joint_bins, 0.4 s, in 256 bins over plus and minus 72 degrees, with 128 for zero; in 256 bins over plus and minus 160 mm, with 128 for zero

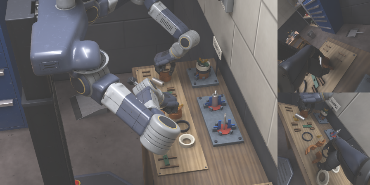R joints 50 77 -123 128 24 -51 71, 337 -65 80, -4 6 -100, 82 57 0, 36, tips 15 12 124, 14 82 126, 7 44 74, -10 40 66, -21 39 59. L joints 32 81 -113 79 97 -101 -155, 397 236 48, 3 6 -100, 90 -43 0, 23, tips 15 -20 124, 15 -72 125, 7 -44 68, -10 -40 61, -21 -39 55. Torso joints 605. Base. Camera 112 -1357 1299, 8 76 -64, 99 -14 -5

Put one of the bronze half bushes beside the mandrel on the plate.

128 128 128 128 128 128 128 95 128 128 128 128 128 128 128 128 128 128 128 128 128 128 128 129 133 135 126 139 122 138 21 128 128 128 128 128 128 128 128 124 128 127 127 127 127 126 128 128 128 128
